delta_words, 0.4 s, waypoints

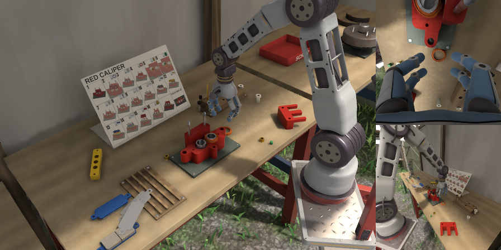R 104 824 1139, -1 100 0, -80 0 60, 52, tips 18 -34 147, 18 33 147, -18 34 147, -18 -34 147. Base. Camera 1752, -3 61 79, 100 5 0

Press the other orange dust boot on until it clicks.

R right 8 down 65 away 14 cw 11 open 1t500500500i500500500m500500500r500500500 B500500500
